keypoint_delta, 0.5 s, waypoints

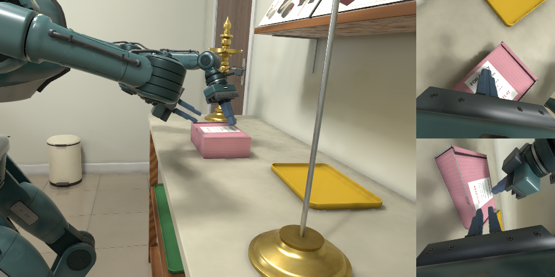R -28 185 962, 86 46 23, 45 -89 12, 13. L 87 205 1009, 39 85 -35, -67 0 -74, 0. Base. Camera 1096, 1 25 97, 100 -6 0

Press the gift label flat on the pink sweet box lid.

R546439422463539500474547506 L471520494500499501500499501 B500500500
